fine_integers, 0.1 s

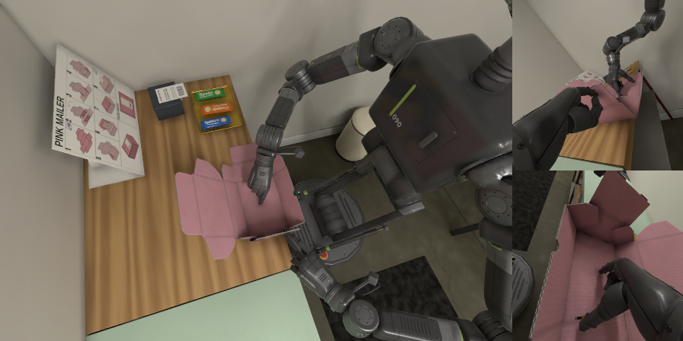R 395 -74 819, -4 -8 -100, 47 88 -9, 70, tips 15 -12 123, 15 102 125, 6 44 75, -10 40 66, -22 39 59. L 374 181 893, 24 -53 -81, -35 73 -58, 0, tips 33 -78 95, 29 -111 121, 6 -40 64, -9 -38 59, -22 -38 55. Base. Camera 561 226 1665, -17 -40 -90, -96 29 6
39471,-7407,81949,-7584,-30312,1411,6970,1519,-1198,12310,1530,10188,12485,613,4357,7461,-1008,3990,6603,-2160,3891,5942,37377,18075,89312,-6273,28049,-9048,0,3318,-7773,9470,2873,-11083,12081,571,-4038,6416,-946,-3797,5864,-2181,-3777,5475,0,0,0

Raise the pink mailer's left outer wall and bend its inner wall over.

38977,-7722,80781,-7502,-30099,2181,5466,1520,-1209,12336,1796,9156,12703,612,4356,7450,-1016,4003,6601,-2106,3887,6009,38459,22391,89602,-5240,28014,-10113,0,3319,-7760,9481,2875,-11155,12061,573,-4039,6408,-948,-3800,5857,-2165,-3785,5475,0,10,-2
